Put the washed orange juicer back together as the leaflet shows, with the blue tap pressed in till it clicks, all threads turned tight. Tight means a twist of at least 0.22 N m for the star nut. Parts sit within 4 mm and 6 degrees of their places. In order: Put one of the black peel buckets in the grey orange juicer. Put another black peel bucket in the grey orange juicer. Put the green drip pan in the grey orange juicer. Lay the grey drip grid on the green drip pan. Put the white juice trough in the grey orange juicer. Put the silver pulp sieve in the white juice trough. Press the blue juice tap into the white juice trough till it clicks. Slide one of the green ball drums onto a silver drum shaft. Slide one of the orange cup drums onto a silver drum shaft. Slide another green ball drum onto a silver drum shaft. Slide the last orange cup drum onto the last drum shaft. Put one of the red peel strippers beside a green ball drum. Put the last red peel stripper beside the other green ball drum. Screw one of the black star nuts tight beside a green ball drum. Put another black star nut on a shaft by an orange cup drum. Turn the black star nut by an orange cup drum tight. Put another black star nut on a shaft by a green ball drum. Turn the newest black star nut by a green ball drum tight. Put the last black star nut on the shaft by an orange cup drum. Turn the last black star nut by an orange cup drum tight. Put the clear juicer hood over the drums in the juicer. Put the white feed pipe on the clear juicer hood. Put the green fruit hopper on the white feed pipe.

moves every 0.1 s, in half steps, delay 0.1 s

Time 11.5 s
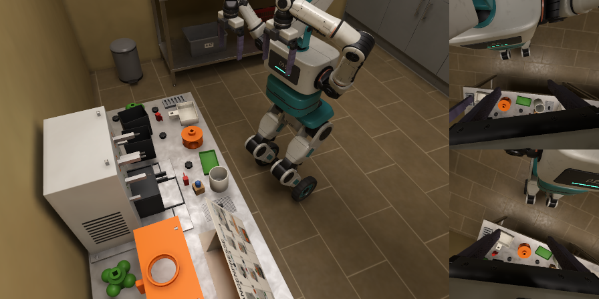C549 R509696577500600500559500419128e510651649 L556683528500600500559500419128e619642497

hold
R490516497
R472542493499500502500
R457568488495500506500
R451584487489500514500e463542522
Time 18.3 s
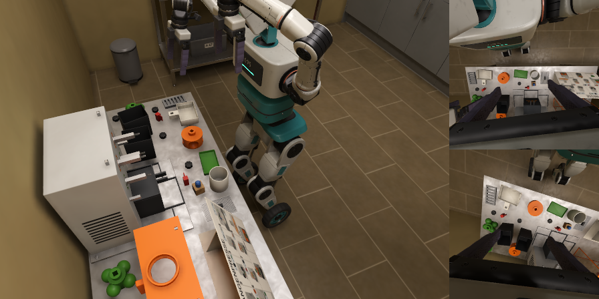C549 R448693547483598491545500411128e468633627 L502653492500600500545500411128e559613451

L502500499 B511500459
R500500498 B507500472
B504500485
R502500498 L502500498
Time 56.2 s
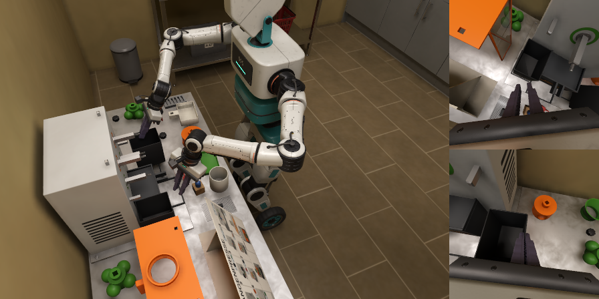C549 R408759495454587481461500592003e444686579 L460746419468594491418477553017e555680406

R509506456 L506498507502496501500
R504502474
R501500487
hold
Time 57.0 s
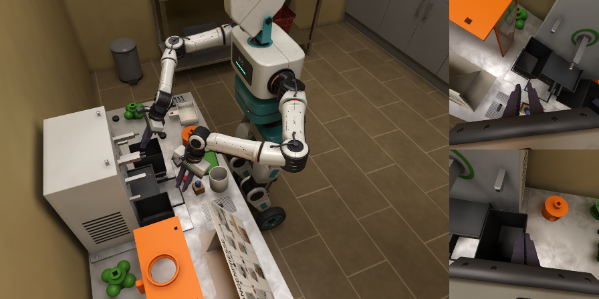C549 R409761486454587482463500593003e446688572 L462745420468594491417476550017e556680406

R491500490
R481502477
R479506470
R480508475
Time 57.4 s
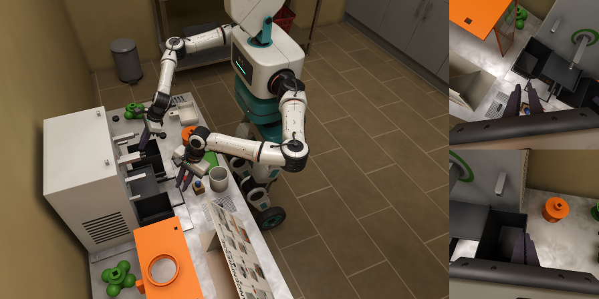C549 R407761483454587482463500593003e448689567 L462745420468594491417476550017e556680406

R484512481
R490516487497502501500
R494518493
R499516497
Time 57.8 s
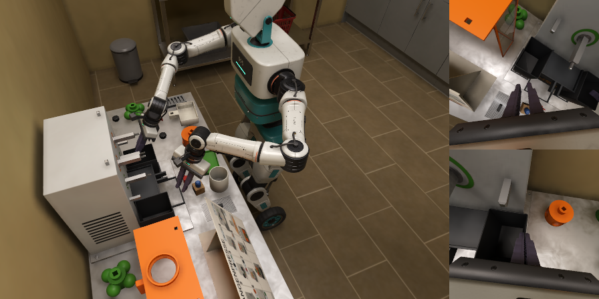C549 R403765479453587482464500593003e450691563 L462746420468594491417476550017e556680406

R503514499
R504510501
R504506501
R502504501
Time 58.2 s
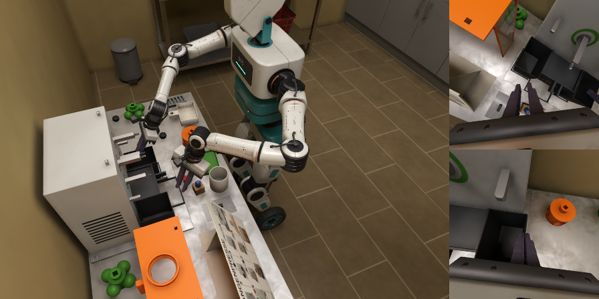C549 R404768479453587482464500593003e450692563 L462746420468594491417476551017e556680406

hold
hold
R500500500
hold
hold
hold
R500500500500500500514
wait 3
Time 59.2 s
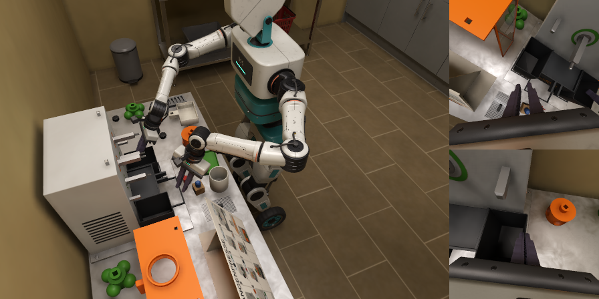C549 R404768479453587482464500593006e450692563 L462745420468594491417476550017e556680406

hold
hold
R502490501 L502504512501504498507
R511466504 L509512538497516497500
R519446512 L517520567491530494500
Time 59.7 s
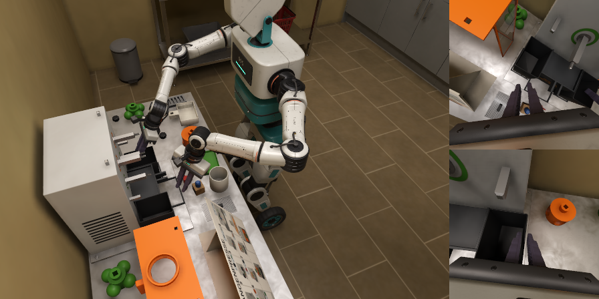C549 R404767479453587482464500593017e450692564 L462746420468595492417477551017e556680406

R526444521501500498500 L523528593488542493500
R527452541501500496540 L528532608488550493500
R532468573503498493540 L531536613486552492500
R536482600505498487540 L531538618487554490500e442502511
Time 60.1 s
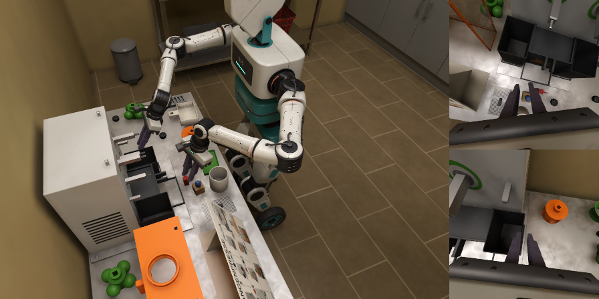C549 R410755487455587482464500593017e445684576 L467752442471595493439487578024e549682407

R537490618506500485540 L530538619487554490500
R536496626508500486540 L532536616488548491500
R535502628508500486537 L532540616492534493500
R533508629506500485500e508490615 L530542615497518497500
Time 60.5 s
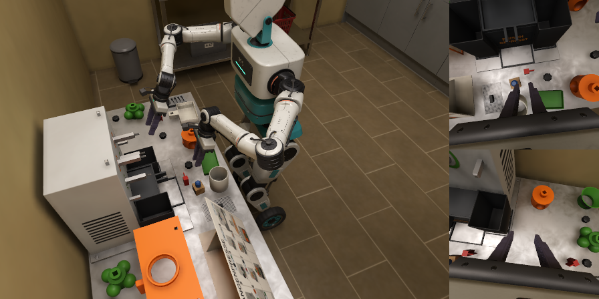C549 R418752512463592485463500593063e443682600 L474761468475597494472499596024e531685413

R530514630506498485500 L531546613498508499500
R528518629508498486500 L528548608
R528522629508500484500 L525548600
R527526629508500484500 L521542588e438542566
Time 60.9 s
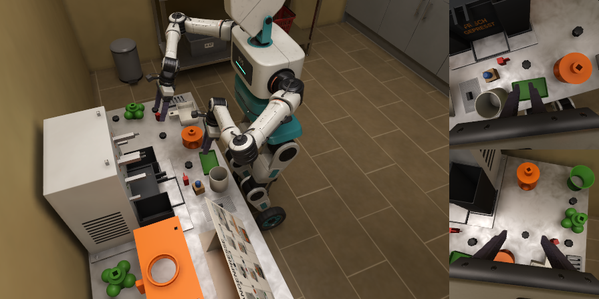C549 R424755540472595488462500593094e449682625 L481771492475597494478501597024e513695427

R525530628508500486500 L517536571
R525534628506498485500 L512528550
R524536625506498485500 L508518533
R524540624508500486500 L505510519
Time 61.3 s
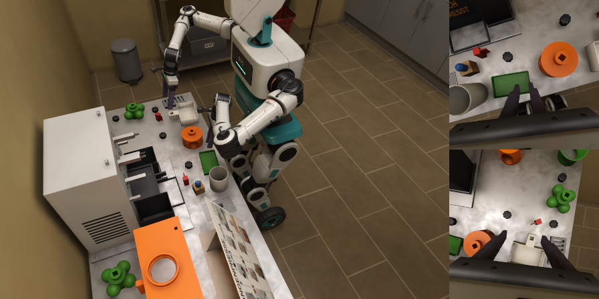C549 R430762568483598492461501592094e463683647 L484778506475597494477501597024e505701437

R521544620508500486500
R523546617506500485500 L500502500
R522548608505500487500
R519546594506500490500
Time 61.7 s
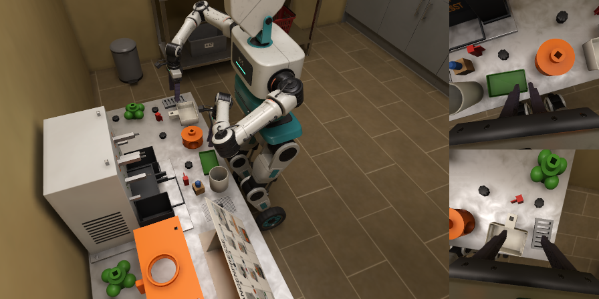C549 R434770591492600496461501592094e475684658 L485779508475597494477500597024e504702438

R516540575506500491500
R511530554504498495500
R506520535503500497500
R505512519
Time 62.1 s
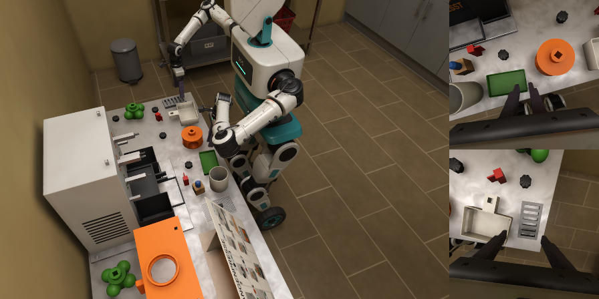C549 R438779609499600499460500592094e484684663 L485779508475597494477500597024e505702438

R502506507501500498500
R499502502
hold
hold
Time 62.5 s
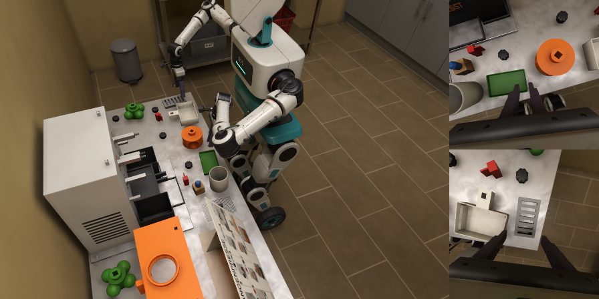C549 R438780611500600500461500592094e484684663 L485779508475597494477500597024e505702438

L496522505500498500500
L494544509
L496552509500498500500
L496550505
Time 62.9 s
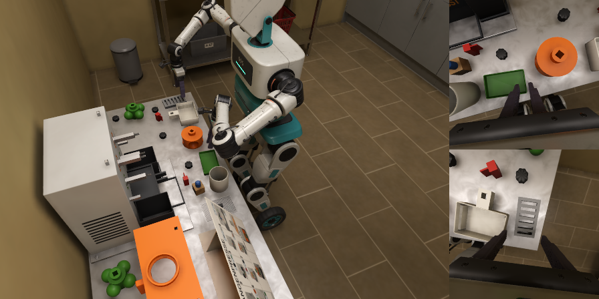C549 R438780611500600500461500592094e484684663 L484785509475597494476500597024e505706440

L496542500502498501500
L498534499
L498518499
hold
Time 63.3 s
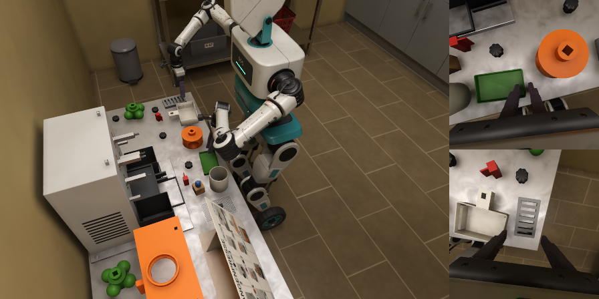C549 R438780611500600500461500592094e484684663 L483794509475597494475500597024e506710441

hold
L500500500500500500476
Le495492502
hold
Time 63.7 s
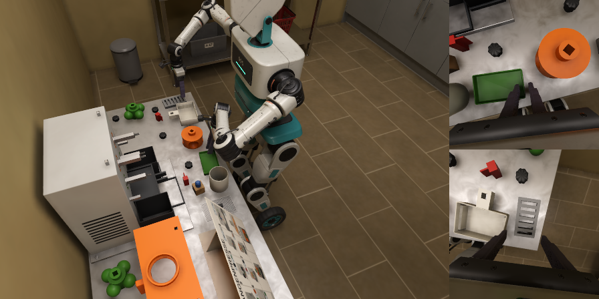C549 R438780611500600500461500592094e484684663 L483794509475597494475500597024e506710441

hold
hold
hold
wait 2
L499470504
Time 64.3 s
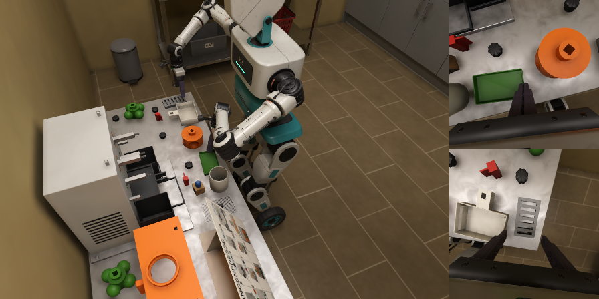C549 R438780611500600500461500592094e484684663 L483794509475597494475500597002e505709441

L493438506500498500500
L482414502500496500500
L469402492500496500500
L449406465498496499500
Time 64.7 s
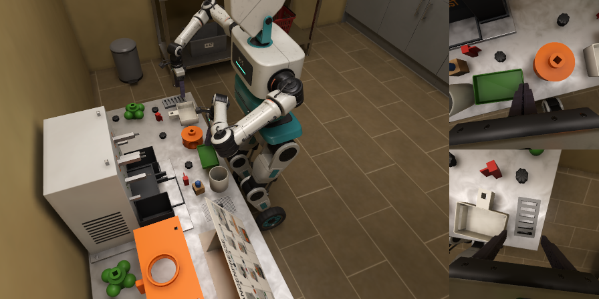C549 R438780611500600500461500592094e484684663 L479777509475597494473499596002e503701439

L434422439498494499500
L423452418500494500500e531452450
L420482404500494500500e536466452
L422510398
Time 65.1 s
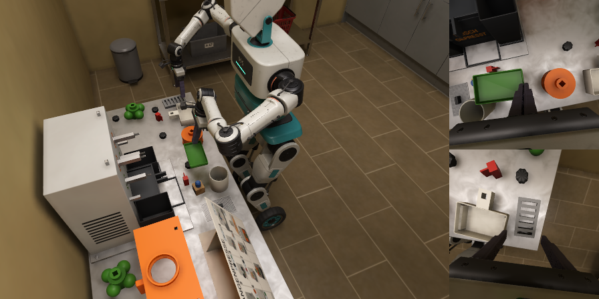C549 R438780611500600500461500592094e484684663 L463766493476597493469500595002e509691429

L428528400499496502500
L435544408499494502500
L444552418497494501500
L458550436497496501500
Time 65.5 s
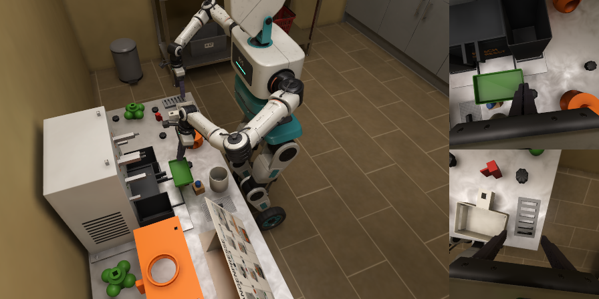C549 R438780611500600500461500592094e484684663 L449774473477597492465500594002e515693424

L471544454
L482534469499498502500
L490522483
L497510492
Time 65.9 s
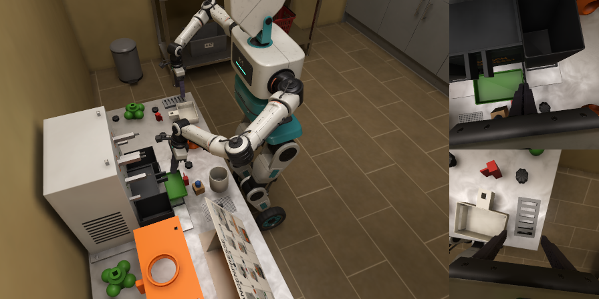C549 R438780611500600500461500592094e484684663 L444781465476597491464499593002e516696424

hold
hold
hold
hold
L483510493494500498500
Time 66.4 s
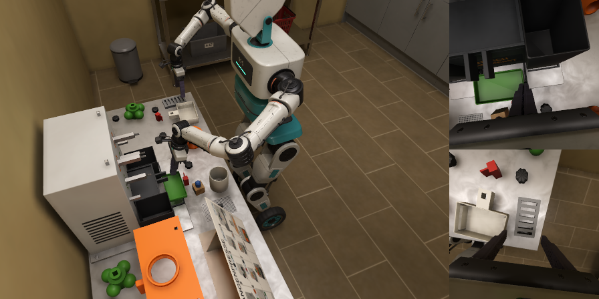C549 R438780611500600500461500592094e484684663 L444782465476597491464500593002e516697424

L468522488489500496500
R500500500 L471530491491500496500
L483530493494498500500
L493524495496498500500
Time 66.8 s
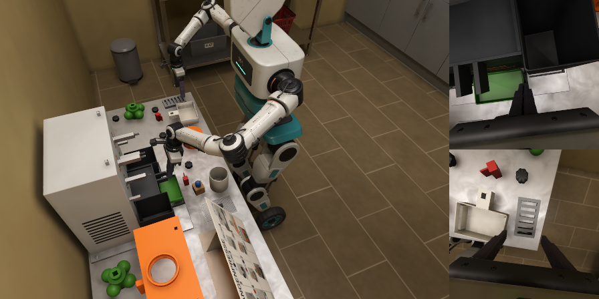C549 R438780611500600500461500592094e484684663 L438788463479597485464506593002e510699430

L498520499
L500514506
L498508510502502501500
L499504508506502502500
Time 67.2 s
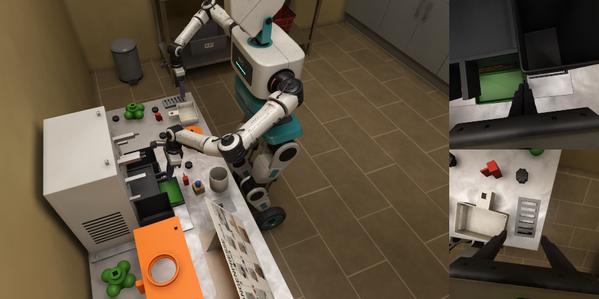C549 R438780611500600500461500592094e484684663 L438791464478596485464507593002e510701431

L501502503509500504500
L502502501507500503500
L503504497504500501500
L503506497e504494495
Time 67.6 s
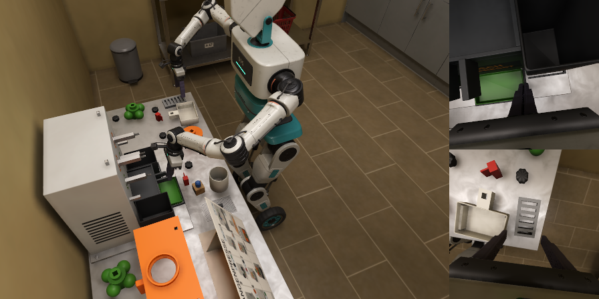C549 R438780611500600500461500592094e484684663 L438791464476597490464501593002e512702429

hold
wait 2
R500500500 L500500500500500500500
hold
hold
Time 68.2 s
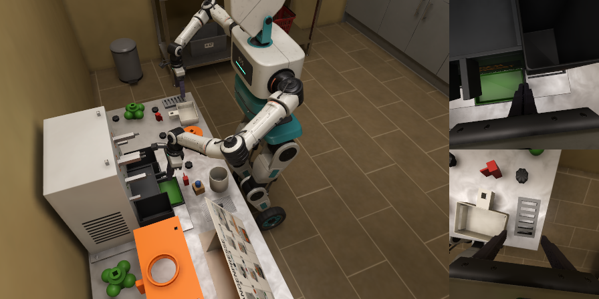C549 R438780611500600500461500592094e484684663 L438791464476597490464500593002e512701429

hold
R497522501 L498500499500500500515
R495544502500498500500
R496554500 L500500500
R496550500
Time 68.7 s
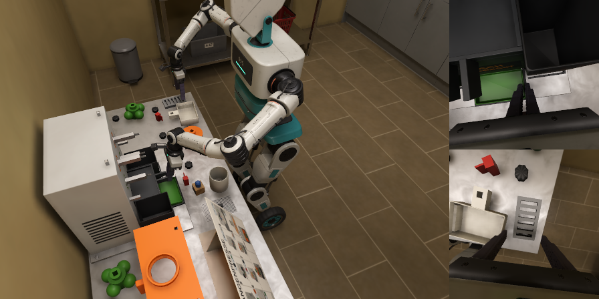C549 R438788611500600500460500592094e481686662 L438791464476597490464500593017e512701429

R497542501
R500532500
R500518500
hold
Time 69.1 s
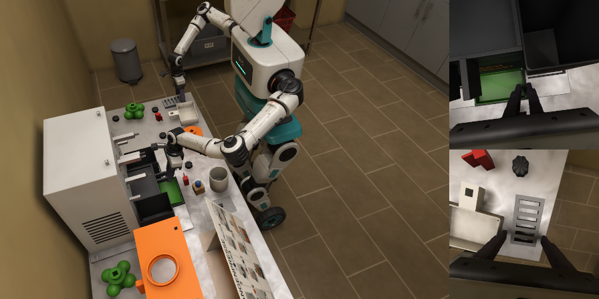C549 R437795611500600500460500592094e478688660 L438791464476597490464500593017e512701429

hold
R500500500500500500460
R500500500500500500460
R500500500500500500460
hold
R500500500500500500460
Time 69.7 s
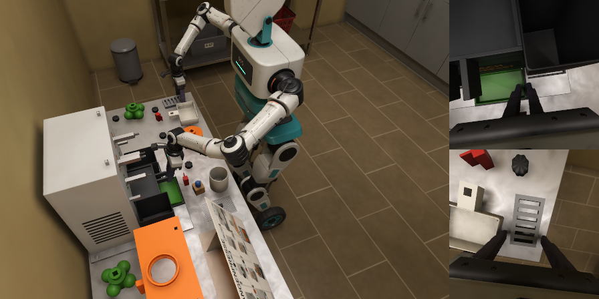C549 R437795611500600500460500592081e478688660 L438791463476597490464500593017e512701429

R500500500500500500460
R500500500500500500490
R500500500500500500490
R500500500500500500490
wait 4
R497472501 L506476500
R494444498 L513450501
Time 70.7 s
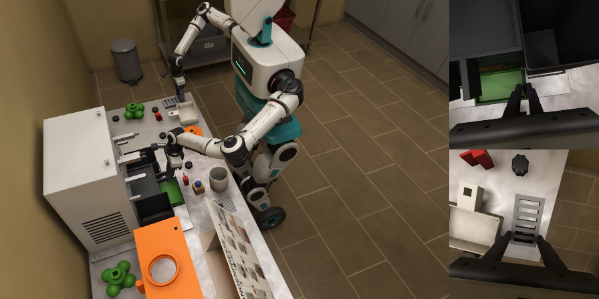C549 R437795611500600500460500592071e479687660 L438791464476597490464501593017e513700428

R491424479500498500500 L520434493
R487418456500494500500 L528428483
R483422429500480500500 L538416468
R484428410500464500500 L550408455
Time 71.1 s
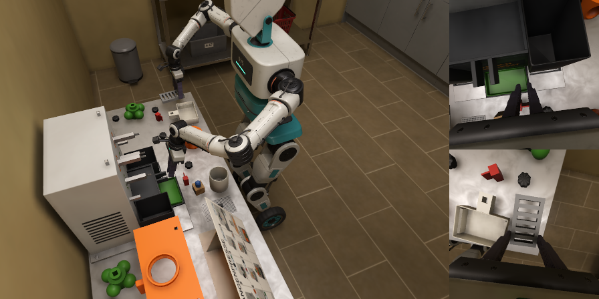C549 R435778605500600500456500590071e477685659 L444776461476596490464500593017e519692421

R486436400500458500500e434492450 L554404446
R486444393500456500500 L555406442
R485448391500456500500 L554408440e571452461
R487452387500458500500 L555408438
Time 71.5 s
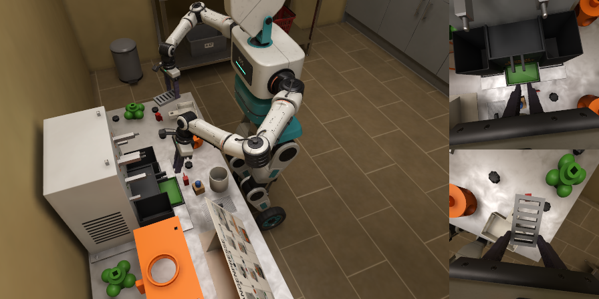C549 R432765582500600500430500571071e462683646 L455755449475596490464500593017e535682411

R487456387500458500500 L558408435
R487460385500456500500 L558412435
R489462386497456501500 L552418439
R488464383497458501500 L545428445
